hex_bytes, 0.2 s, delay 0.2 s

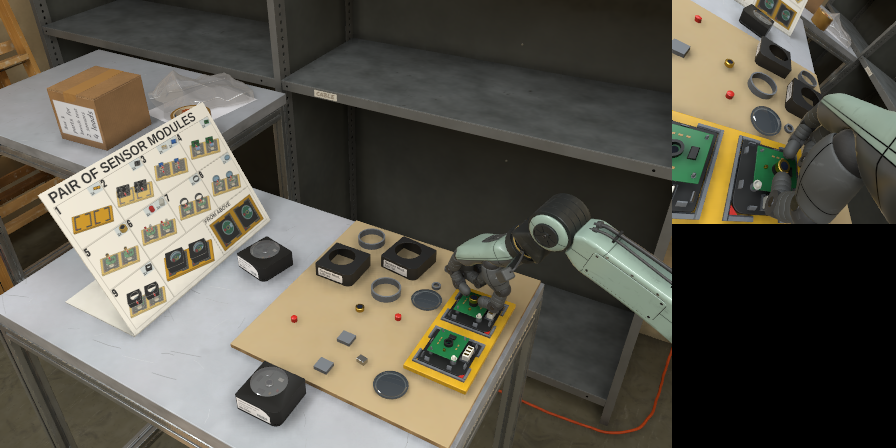R 225 784 857, 1 100 0, -60 0 80, 10, tips 22 36 129, 23 77 131, 8 52 89, -13 48 79. Base. Camera 829, -2 58 82, 100 3 0

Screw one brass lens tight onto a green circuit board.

80B8088037FB801529EA6800800800800800800800800800800800800800800800
